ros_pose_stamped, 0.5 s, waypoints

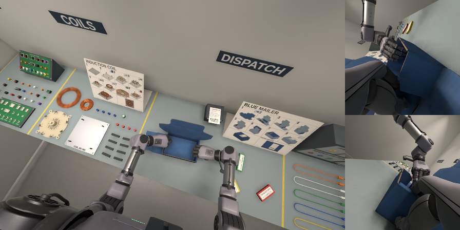R 322 -112 888, -4 39 -92, -5 92 39, 6, tips 14 37 123, 21 58 124, 5 58 123, -12 60 120, -32 66 109. L 359 97 899, 47 -21 -86, 1 97 -23, 0, tips 14 -43 123, 21 -55 126, 5 -54 124, -12 -43 56, -28 -40 51. Base. Camera 214 16 1788, 35 10 -93, 28 -96 0
right_pose: {position: {x: 0.3219, y: -0.1121, z: 0.8885}, orientation: {x: 0.028, y: -0.979, z: -0.199, w: 0.013}}
right_gripper: {position: 0.0058}
right_thumb: {thumb_x: 0.0138, thumb_y: 0.0371, thumb_z: 0.1228}
right_index: {index_x: 0.0214, index_y: 0.0576, index_z: 0.1237}
right_middle: {middle_x: 0.0050, middle_y: 0.0583, middle_z: 0.1232}
right_ring: {ring_x: -0.0119, ring_y: 0.0596, ring_z: 0.1204}
right_little: {little_x: -0.0320, little_y: 0.0657, little_z: 0.1091}
left_pose: {position: {x: 0.3593, y: 0.0975, z: 0.8989}, orientation: {x: -0.023, y: 0.964, z: -0.112, w: 0.240}}
left_gripper: {position: 0.0000}
left_thumb: {thumb_x: 0.0139, thumb_y: -0.0425, thumb_z: 0.1232}
left_index: {index_x: 0.0211, index_y: -0.0547, index_z: 0.1257}
left_middle: {middle_x: 0.0050, middle_y: -0.0539, middle_z: 0.1243}
left_ring: {ring_x: -0.0118, ring_y: -0.0431, ring_z: 0.0561}
left_little: {little_x: -0.0277, little_y: -0.0402, little_z: 0.0508}
base: {forward: 0.0000, left: 0.0000, turn_left: 0.000}

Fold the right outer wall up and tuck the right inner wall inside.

right_pose: {position: {x: 0.3223, y: -0.1106, z: 0.8882}, orientation: {x: 0.021, y: -0.983, z: -0.181, w: 0.012}}
right_gripper: {position: 0.0000}
right_thumb: {thumb_x: 0.0164, thumb_y: 0.0646, thumb_z: 0.1101}
right_index: {index_x: 0.0209, index_y: 0.0479, index_z: 0.1204}
right_middle: {middle_x: 0.0050, middle_y: 0.0568, middle_z: 0.1227}
right_ring: {ring_x: -0.0121, ring_y: 0.0585, ring_z: 0.1200}
right_little: {little_x: -0.0317, little_y: 0.0635, little_z: 0.1089}
left_pose: {position: {x: 0.3590, y: 0.0973, z: 0.8970}, orientation: {x: -0.022, y: 0.964, z: -0.113, w: 0.240}}
left_thumb: {thumb_x: 0.0176, thumb_y: -0.0712, thumb_z: 0.1084}
left_index: {index_x: 0.0200, index_y: -0.0374, index_z: 0.1179}
left_middle: {middle_x: 0.0050, middle_y: -0.0392, middle_z: 0.1152}
left_ring: {ring_x: -0.0117, ring_y: -0.0432, ring_z: 0.0561}
left_little: {little_x: -0.0275, little_y: -0.0402, little_z: 0.0507}
